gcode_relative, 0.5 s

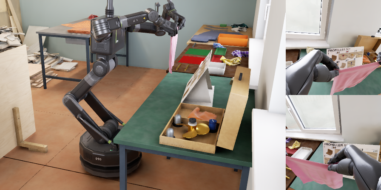R 512 -192 1190, -1 71 -71, 100 1 0, 0, tips 18 42 126, 26 55 127, 6 51 126, -10 41 62, -21 40 56. L 509 48 1189, 1 -74 -67, -100 -1 0, 0, tips 18 -42 125, 25 -53 126, 7 -47 124, -10 -43 56, -22 -42 51. Base. Camera 904 -2218 1556, -26 90 -36, 96 28 2

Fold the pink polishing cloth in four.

T1 G91 G1 X-0.3 Y-7.8 Z-1.0 A0.0 B0.0 C0.0 S0.4
T2 G91 G1 X0.0 Y0.0 Z0.0 A0.0 B0.0 C0.0 S0.3
